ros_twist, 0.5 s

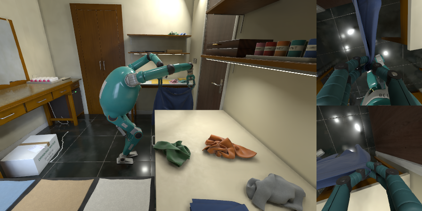R 703 -206 976, 19 -3 -98, 87 -45 18, 0, tips 0 -7 146, 12 1 146, -12 4 146. L 375 -92 978, 1 1 -100, -53 -85 -1, 0, tips 0 5 146, 12 -9 146, -12 -7 148. Base. Camera -158 -1522 1347, 32 88 -36, 94 -34 1

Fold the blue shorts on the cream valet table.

right_twist: {linear: {x: 0.000, y: 0.000, z: 0.000}, angular: {x: 0.00, y: 0.00, z: 0.00}}
right_gripper: {position: 0.000}
right_thumb: {thumb_x: 0.000, thumb_y: 0.000, thumb_z: 0.000}
right_index: {index_x: 0.000, index_y: 0.000, index_z: 0.000}
right_middle: {middle_x: 0.000, middle_y: 0.000, middle_z: 0.000}
left_twist: {linear: {x: 0.000, y: 0.000, z: 0.000}, angular: {x: 0.00, y: 0.00, z: 0.00}}
left_gripper: {position: 0.000}
left_thumb: {thumb_x: 0.000, thumb_y: 0.000, thumb_z: 0.000}
left_index: {index_x: 0.000, index_y: 0.000, index_z: 0.000}
left_middle: {middle_x: 0.000, middle_y: 0.000, middle_z: 0.000}
cmd_vel: {linear: {x: 0.158, y: -0.054}, angular: {z: -0.003}}
